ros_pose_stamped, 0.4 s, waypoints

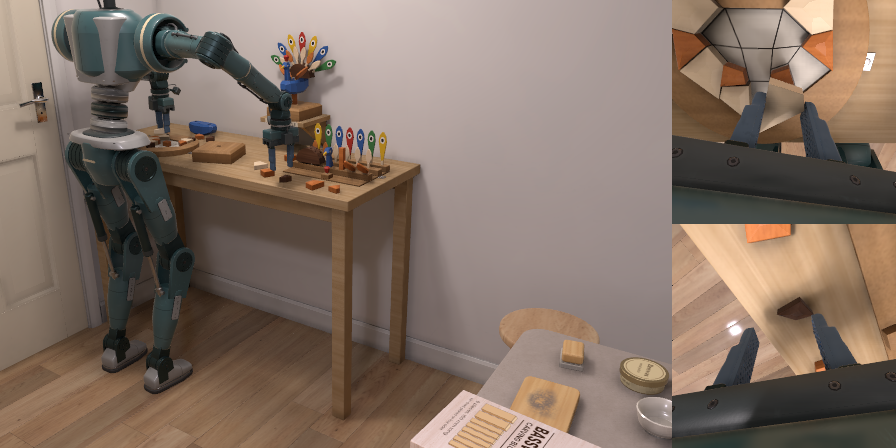R 195 -555 60, 0 1 -100, 96 -29 0, 56. L 267 71 88, 0 0 -100, -20 -98 0, 37. Base. Camera -1414 -1844 643, 78 52 -36, 56 -83 0
right_pose: {position: {x: 0.1948, y: -0.5555, z: 0.0601}, orientation: {x: -0.804, y: -0.595, z: -0.001, w: 0.003}}
right_gripper: {position: 0.0563}
left_pose: {position: {x: 0.2669, y: 0.0711, z: 0.0876}, orientation: {x: 0.995, y: -0.101, z: 0.001, w: 0.002}}
left_gripper: {position: 0.0372}
base: {forward: 0.0000, left: 0.0000, turn_left: 0.000}

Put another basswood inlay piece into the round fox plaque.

right_pose: {position: {x: 0.1964, y: -0.6656, z: 0.0526}, orientation: {x: -0.914, y: -0.406, z: 0.005, w: 0.001}}
left_pose: {position: {x: 0.2495, y: 0.0737, z: 0.0711}, orientation: {x: 1.000, y: 0.001, z: -0.005, w: 0.001}}
left_gripper: {position: 0.0344}
base: {forward: 0.0000, left: 0.0001, turn_left: 0.000}
